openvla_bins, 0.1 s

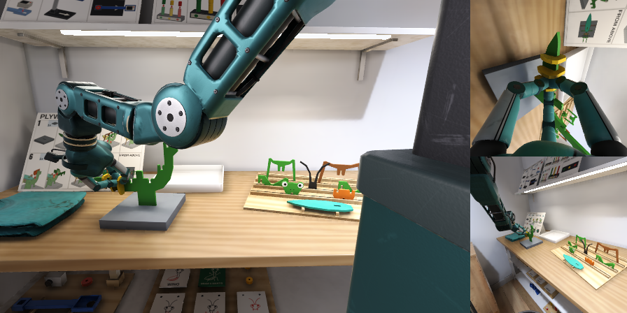R -318 63 614, 10 54 84, 52 -74 41, 1, tips 0 -7 151, 6 3 152, -12 7 153. Base. Camera 1073, 0 -97 -24

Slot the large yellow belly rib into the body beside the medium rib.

128 128 128 128 128 128 0 128 122 131 135 132 132 121 132 133 128 128 128
